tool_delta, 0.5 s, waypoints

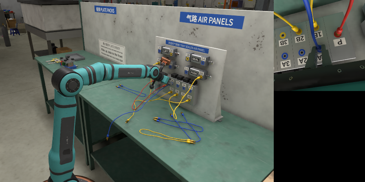R 234 568 1398, 65 57 51, -61 0 79, 12. Base. Camera 1597, 0 41 91, 100 0 0

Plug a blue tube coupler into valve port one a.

R501500497500500500488
